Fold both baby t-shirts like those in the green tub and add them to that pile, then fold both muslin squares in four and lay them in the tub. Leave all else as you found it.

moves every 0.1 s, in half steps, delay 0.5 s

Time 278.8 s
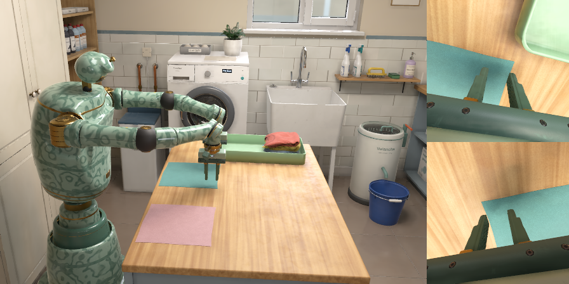C521 R503691623499600500400499506033e442630584 L506691677499600500600501493033e449631720

R498506498 L502506502
R498514496 L502514502
R498518496 L502518502
R498518498 L500518502
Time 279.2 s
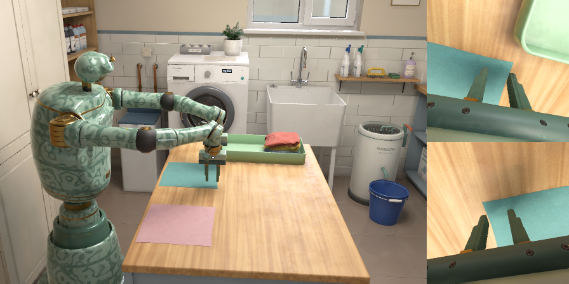C521 R503691623500600500400500506033e442630584 L506691677500600500600500493033e448631721

R498518500 L500516502
R498516500 L500516502
R500510500
L498502500
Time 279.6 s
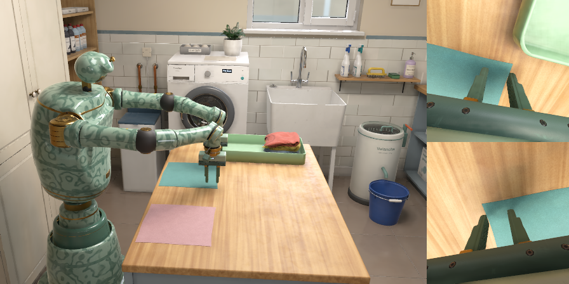C521 R503693622500600500400500506033e442632584 L507694677500600500600500493033e448633720

hold
hold
hold
R498504500 L500500500
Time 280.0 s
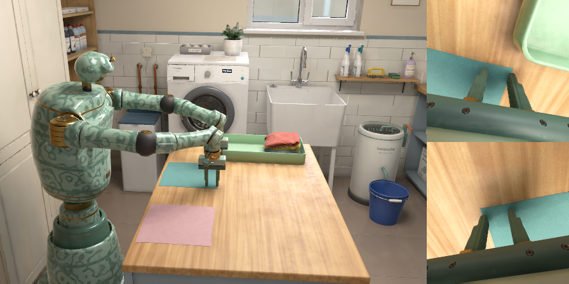C521 R503697622500600500400500506033e442634584 L507698678500600500600500493033e448635720

L500502500
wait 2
R492506500500500500490 L494502500500500500490
R488506501500500500490 L488502501500500500490
R490506500 L490502500500500500503
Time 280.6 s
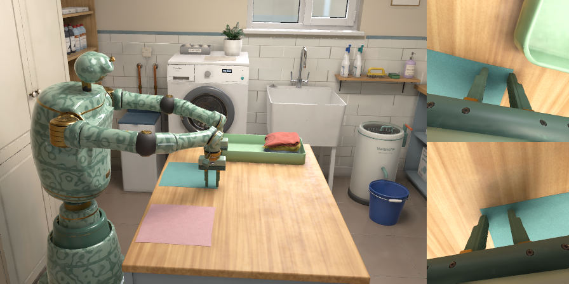C521 R503697622500600500400500506033e442634584 L507698678500600500600500493033e448635720

R494506500500500502503 L496502500
hold
R498506500500500500500
hold
hold
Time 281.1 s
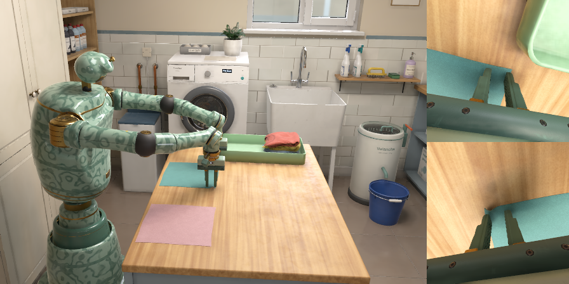C521 R502697622500600500400500506023e442633582 L505698678500600500600500493026e448635721

R492506500500500500490 L494502500500500500490
R488506501 L488502501
R490504500500500500496e500494494
L498502500500500500497
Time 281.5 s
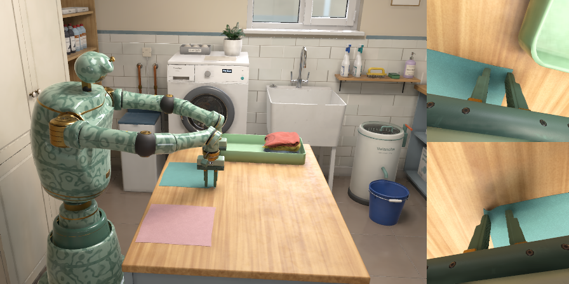C521 R502697622500600500400500507026e442633582 L505698678500600500600500493026e448635722

hold
hold
hold
hold
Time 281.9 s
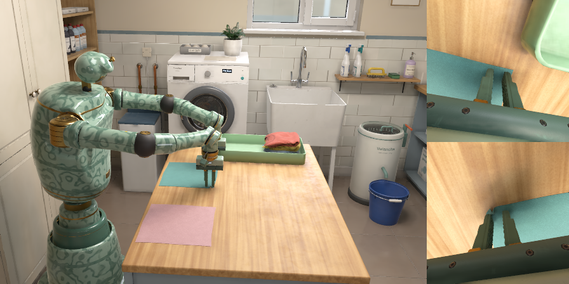C521 R500697622501600500400501507015e442633581 L504698678500600500600500493016e448635723

R496506500500500502493 L496502500500500500493
R494506500500500502493 L494502500500500500493
R494506500500500500494 L496502502500500500495
R496506498500500500495
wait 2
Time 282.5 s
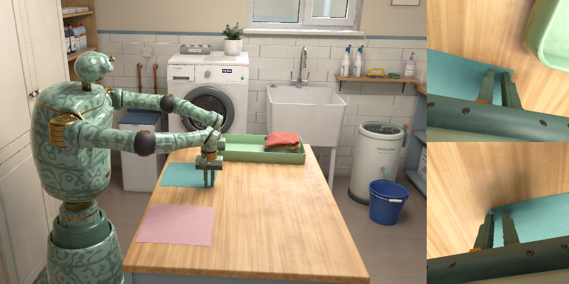C521 R500697622500600500400500507013e442632581 L503698678500600500600500493003e448635724

L500494500
L500488500
hold
hold
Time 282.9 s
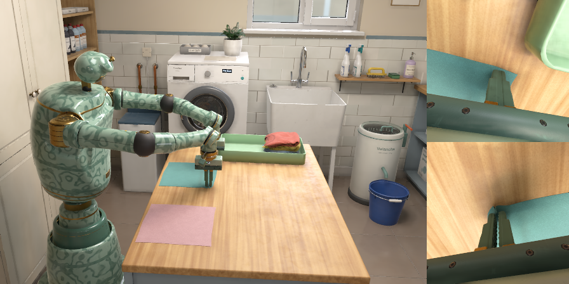C521 R499697622500600500400500507002e442632580 L503698678500600500600500493000e448635724

hold
L506498500500500500534
L512496497
L514496495
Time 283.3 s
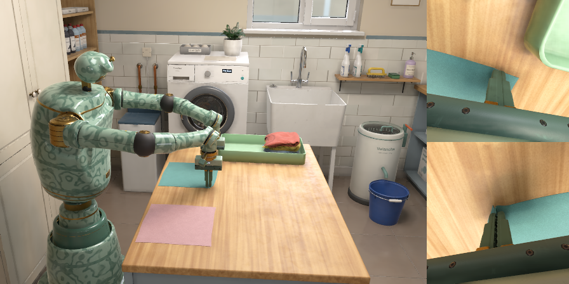C521 R499697622500600500400500507002e442632580 L503696678500600500600500493000e448634724

L514498495
L510498498
hold
hold
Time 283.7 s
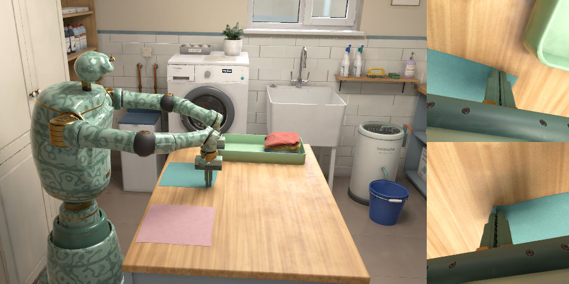C521 R499697622500600500400500507002e442632580 L504696678500600500600500493034e448634723

hold
L500502494
L500506490
L498506492
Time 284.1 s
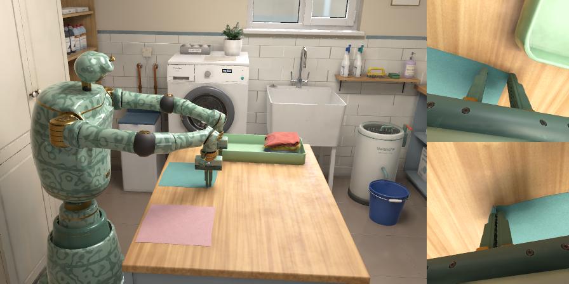C521 R499697622500600500400500507002e442632580 L506696677500600500600500493034e448634720

L498506494
L498510496
L500510498
hold
hold
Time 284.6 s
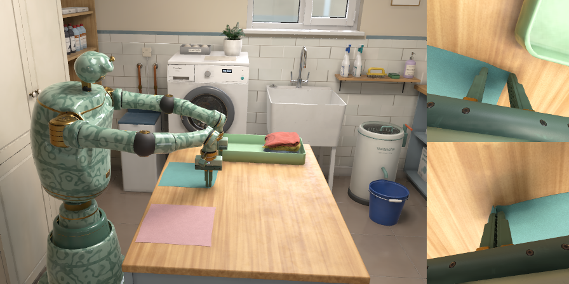C521 R499697622500600500400500507002e442632580 L506697676500600500600500493034e448634718

hold
L494504500500500500490
L488504501500500500490
L490504502
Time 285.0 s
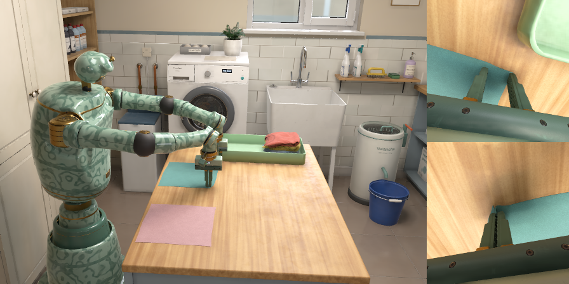C521 R499697622500600500400500507002e442632580 L506698676500600500600500493034e448635718

L496504502500500500503
hold
L498504500
hold
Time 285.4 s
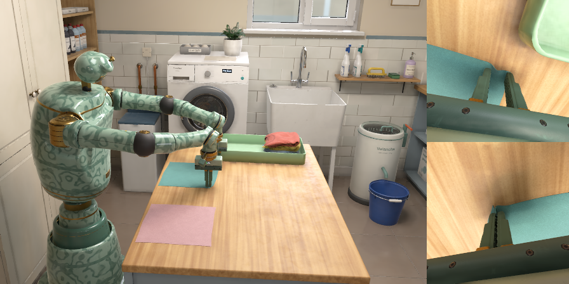C521 R499697622500600500400500507002e442632580 L505698676500600500600500493024e448635719

hold
L494504500500500500490
L490504500
L492504502500500500497
hold
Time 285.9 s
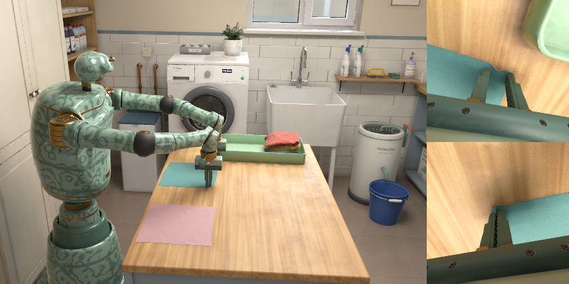C521 R499697622500600500400500507002e442632580 L505698676500600500600500493027e448635720

hold
hold
hold
L496504502500500500493e500494504
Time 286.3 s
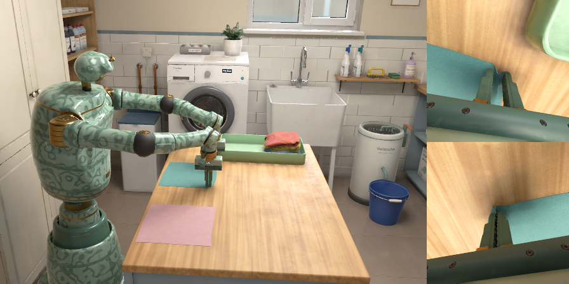C521 R499697622500600500400500507002e442632580 L503698676500600500600500493014e448635722

L494504502500500500493
L496504502500500500495
hold
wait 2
R494494500498500498500 L496496502500500498500
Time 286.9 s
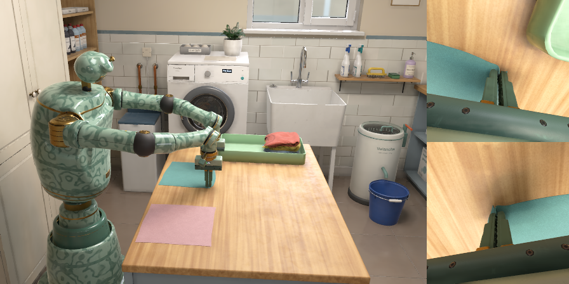C521 R499697622500600500400500507002e441632580 L503698676501600500600499493005e448634722

R488480501498500494500 L490484502500500494500
R482462503499502488500 L484470505499502488500
R474452503499502486500 L478460505499502486500
R468452503497502486500 L472460505497502486500
R462456504497502486500 L472462507497502486500
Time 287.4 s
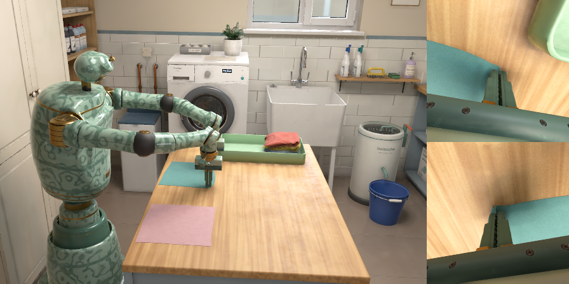C521 R499697622500600500400500507002e441632579 L502698676501600500600499493002e448634723

R458460504497502486500 L468468507499500486500
R454464504499500486500 L462470508499500486500
R452472506499500486500 L458476510499502486500
R448478506497502486500 L458482510499502486500
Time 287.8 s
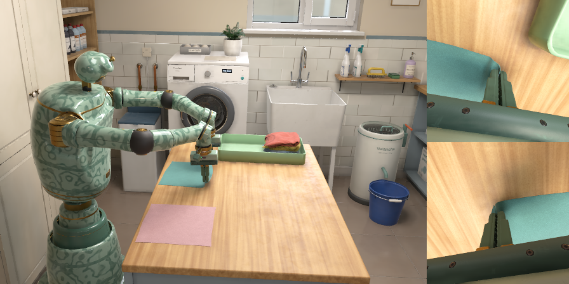C521 R495689623510600499401510508002e439625571 L499691676510599499599490492002e447629733

R446486506497502486500 L456488510499502484500
R444492506497502484500 L456492512499502484500
R442500507497502484500 L454500512499500484500
R444508504497502484500 L454508512499500484500
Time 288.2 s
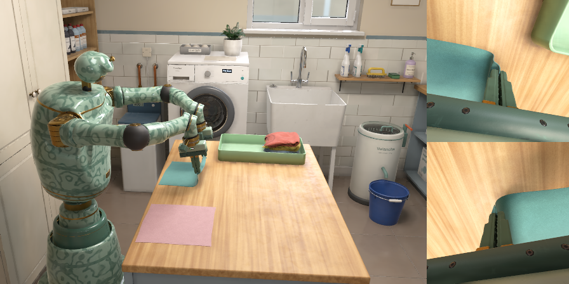C521 R486680624521598498403521508002e436619564 L491684678521598497597478491002e444625743

R448518504497502486500 L458516512499502484500
R452524504497502486500 L464520512499500486500
R462526504497502488500 L472520509501500488500
R474520501498502492500 L480516507502500490500
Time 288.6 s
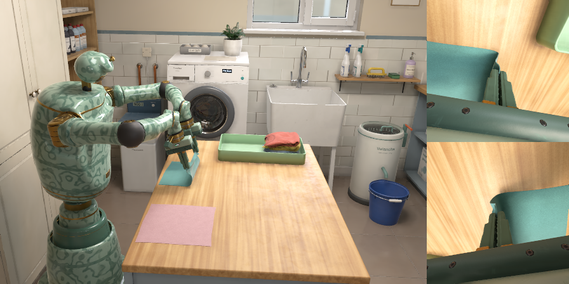C521 R474678626533594496406534509002e434615560 L482682680533594495594467490002e440623751

R486512499 L490510504
hold
R498502496498500500500
R500500496
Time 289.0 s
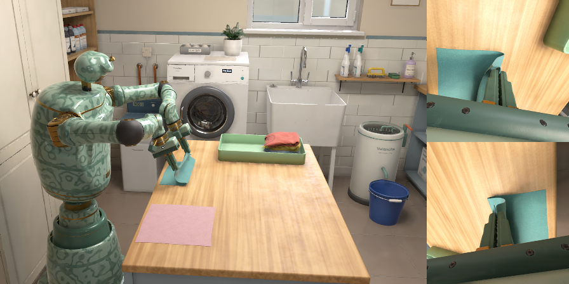C521 R463682628544590495411544510002e434615561 L473685681543590493589456490002e438626756

hold
hold
R508488498498500504500 L508494504502498502500
R518476497498500506500 L514484503502498506500
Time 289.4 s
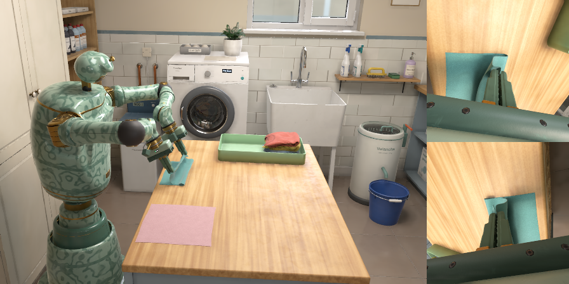C521 R461684628546588495412547510002e434616562 L470687682546588493588453490002e438627756

R528468497498498510500 L520476501504496510500
R534464496501496514500 L526472501505496514500
R540468494501496516500 L530474499503496514500
R542476496501496516500 L532482499503496514500
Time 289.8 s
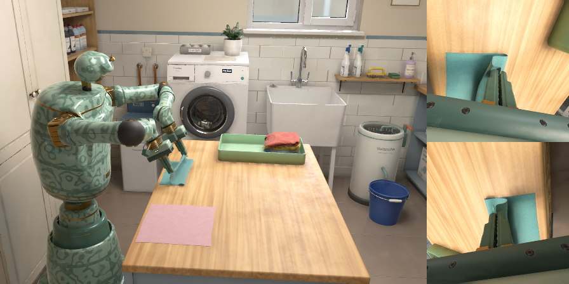C521 R461683628546589495412546510002e434615562 L471686682546589493588454490002e438627756

R546488496501498516500 L536490500503496516500
R548500496501498514500 L538498498503496516500
R550512496501498514500 L540504498503498514500
R548516496501500514500 L538506500503500512500
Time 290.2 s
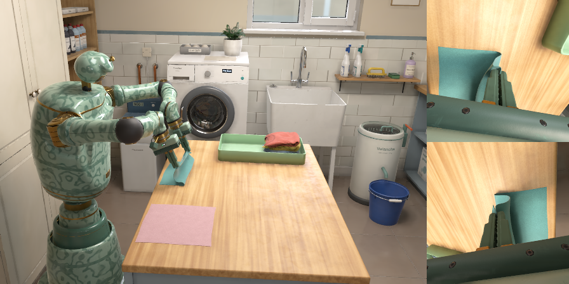C521 R468676628537593497408537508002e433613560 L476681681537593495592463492002e439622753

R522512497500500506500 L518504501
R492504498500500496500 L494502504500500498500
R462498500497500488500 L470500505500500490500
R448498502497500484500 L458500508499500486500
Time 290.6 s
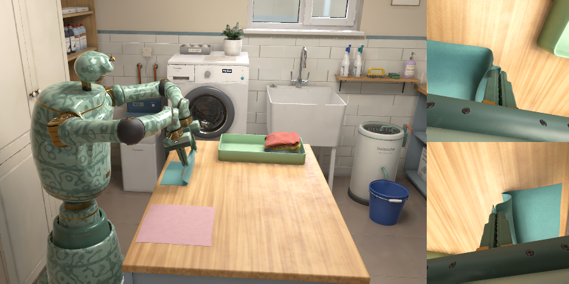C521 R478676627526597498404526506002e435615563 L484680681526596498596474493002e442622748

R450504502499500484500 L460504508499498484500
R456514502497500484500 L466512508501498482500
R460526500497502482500 L470522507501500482500
R464534500497502484500 L474528507501500484500
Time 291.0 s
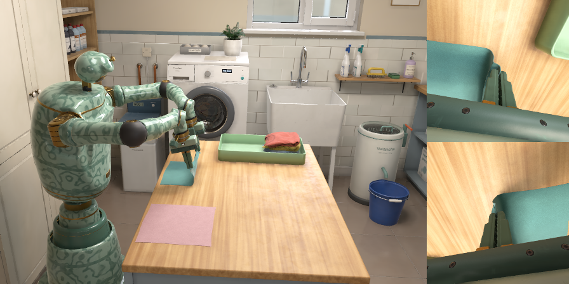C521 R478678627527596498404527506002e435616562 L484681681527596497596473493002e441622749

R472534499497500488500 L480528505501498486500
R482526497498500490500 L488522505502498490500
R490514496 L496512504500500494500
R496506498
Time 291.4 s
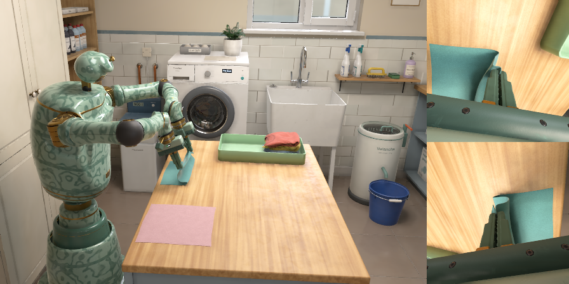C521 R468681628540592497409540506002e434615560 L476683682540592496592460494002e439624754

hold
hold
R494506496498500496500 L496506504502498496500
R486514499498500492500 L488512507502498492500
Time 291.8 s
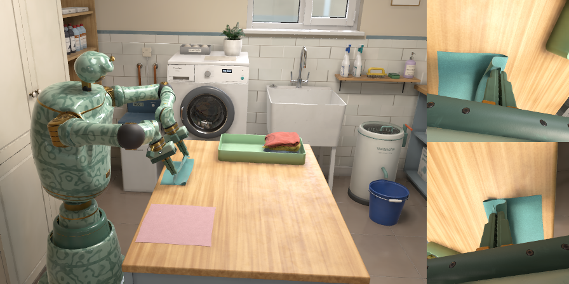C521 R463686628547588497412547506002e434618561 L472688682546588495588453494002e438627755

R478520499498502490500 L480518509501498488500
R474524499497502486500 L476522509501498486500e500512500
R472524499497500484500 L472522507501498484500
R470524497497500486500 L470520507501500484500
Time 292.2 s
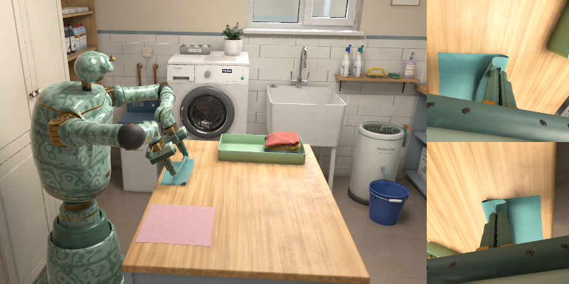C521 R463687628548588497412548506002e434619561 L472689682547588495588452494002e438628755

R474518497496502490500 L474516507501500488500
R482514497496502492500 L480512507502498492500
R490508496 L492508504
hold
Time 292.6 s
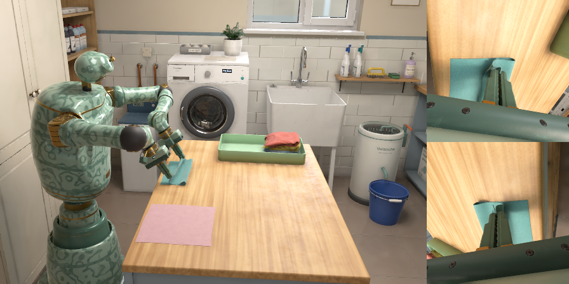C521 R458692629556582497418557506002e436622564 L466693683556583494583444495002e438631756

hold
hold
R500494496498502506530 L500496506504498506530
R498486496499500512500 L498488506505500512500
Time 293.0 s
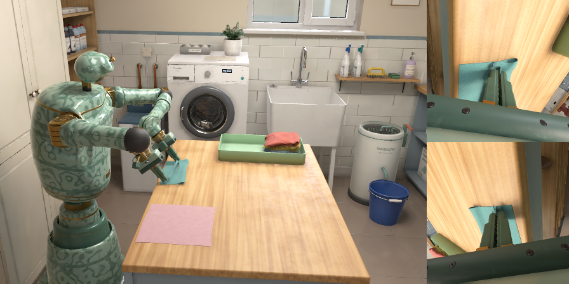C521 R453694629562579496421562505002e438624567 L462695683561579494579438495002e438634756

R498482498499500514500 L498484502503500514500
R498486500501500512500 L496488500503500514500
R500490500500500508500 L500490500
hold
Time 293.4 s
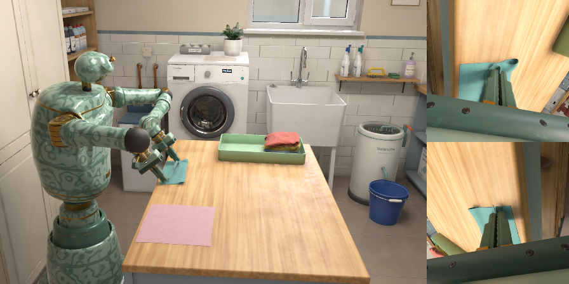C521 R453694629560580496420560505014e438624567 L462694683560580495580440495008e438633756

hold
hold
R500494500500500506500 L500492500500500506500
R500484498501500514500 L500484502501500514500
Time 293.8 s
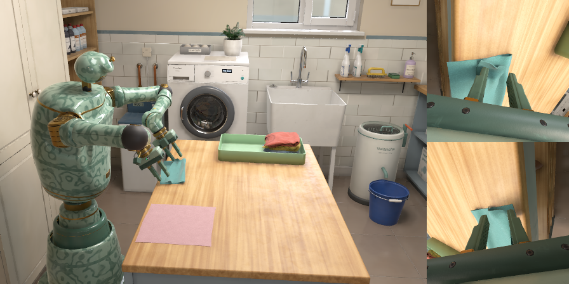C521 R453691629553585496415553505032e436620564 L461692684553585496585447494032e438629756

R500474496501500522500 L500476504503500522500
R502470494501500528500 L502468504503500528500
R506466492503500530500 L506464504501500530500
R508466492503500530500 L506466506501500530500
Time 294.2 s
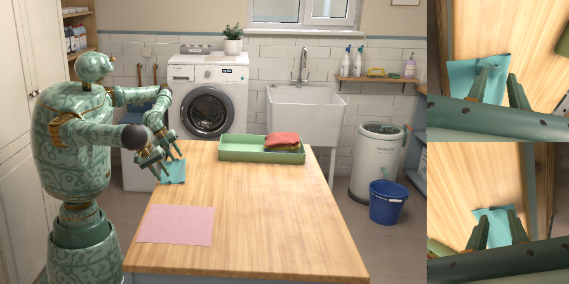C521 R453690629551586496414551505032e436620564 L461691684551586496586449494032e438628756

R514466489501500530500 L508466508503500532500
R515468487501500530500 L510466508503500530500
R513474487501500524500 L510472506501500524500
R510482492501500516500 L506482504501500516500
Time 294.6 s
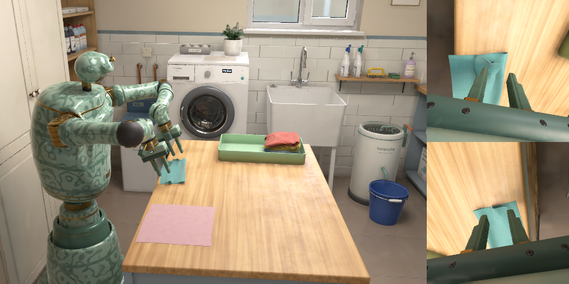C521 R454684628533594497406533506032e433615559 L462685685534594497594466493032e437622757

R506488496500502508500 L502490502500500508500
L500496502
R498500500500500500500
hold
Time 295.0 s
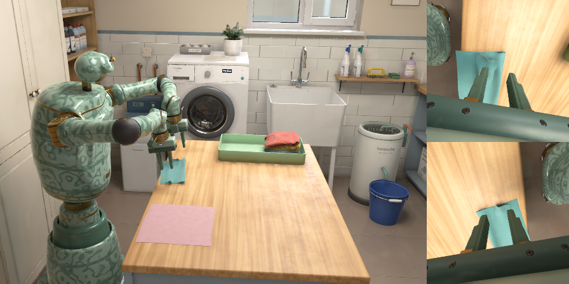C521 R457677625512599499401512506032e431612557 L465678686512599499599488493032e437617756

R498500500500500500496 L498500500500500500495
R498506504500498502500 L496506498500498502500
R498514508500496504500 L494514496500498504500
R501524512500496506500 L490524494500498506500
R501532514500494506500 L488532495500498508500
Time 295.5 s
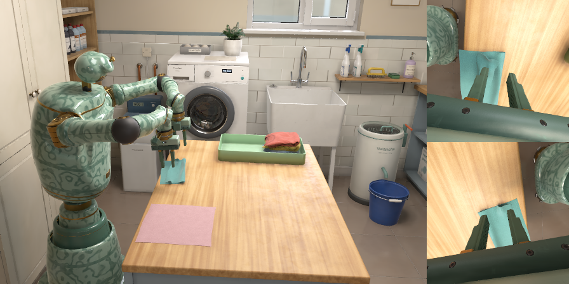C521 R458676624508600499401509507032e431612557 L465677687509600499599491493032e437616755

R499534514500492508500 L490534494500496508500
R501534512500494508500 L490534494500496508500
R500534510 L492534494
R498536508502498502500 L494536496500500502500
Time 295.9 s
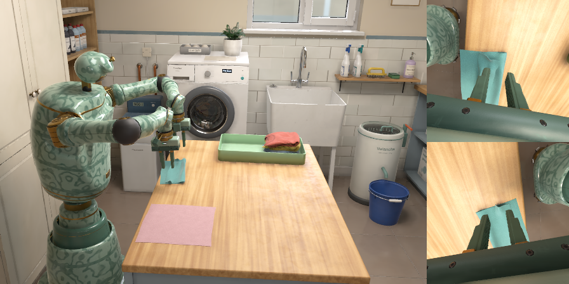C521 R458678626506600499400506505028e433614559 L464679686507600499600493494027e438617754

R498536506 L498536498
R500536504 L498536498
R500528502 L498528500
R498520500 L498520500
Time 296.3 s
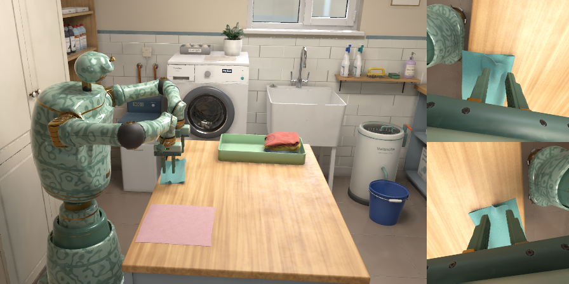C521 R458686628500600499400500500028e435619562 L462687685501600500600499496027e440622753

L498510500
R498502498
hold
R500500500
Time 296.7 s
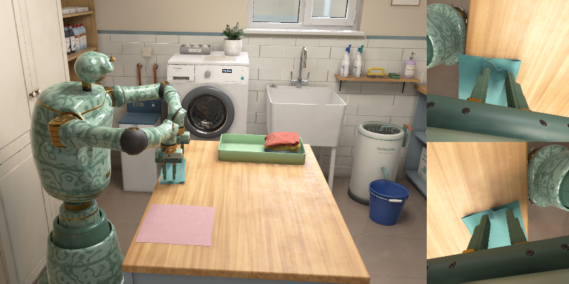C521 R458694630499600500400499500028e436625563 L462695684500600500600500496027e440627752

R500500500500500500492 L500498500500500500493
hold
hold
hold
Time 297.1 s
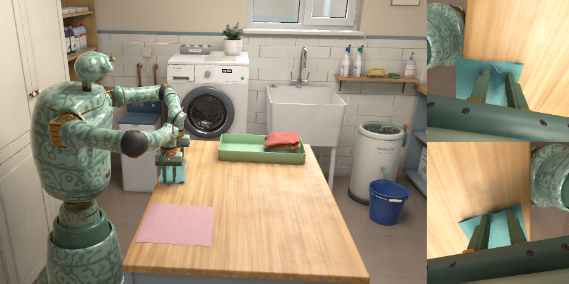C521 R458696630500600500400500500028e436626562 L461697684500600500600500496027e440628752

hold
hold
R498500500498500500490 L498500500500500500490
R498500500498500500490 L498500500500500500490
R500500500
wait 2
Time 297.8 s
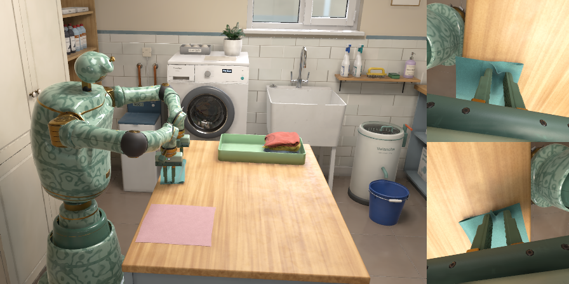C521 R458696630500600500400500500020e436626562 L462697684500600500600500496020e440628752

hold
R498500500500500500495 L500500500500500500495
R498500500500500500495 L500500500500500500495
R500500500500500500495
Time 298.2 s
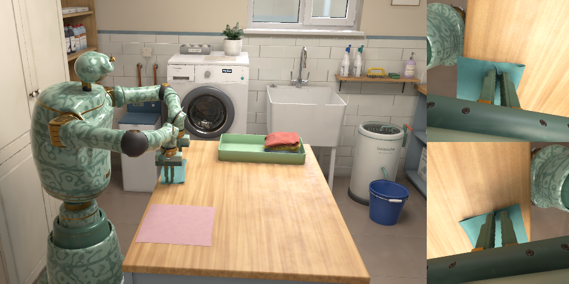C521 R458696630500600499400500500011e436625563 L461697684500600500600500496010e440628752

R500500500
hold
hold
hold
hold
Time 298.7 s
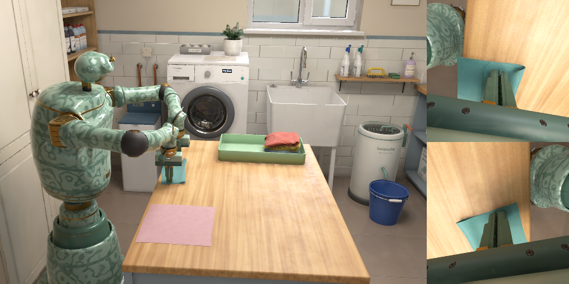C521 R458696630499600500400499500002e436625563 L461697684500600500600500496003e440628752

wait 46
R500490498 L500488500
R502476498 L500474500
R504464498 L504464500
R508454498 L506458500
R516452497500502500500 L510456500
R522452497500504500500 L514456497500502500500
R528454497500506500500 L518460497
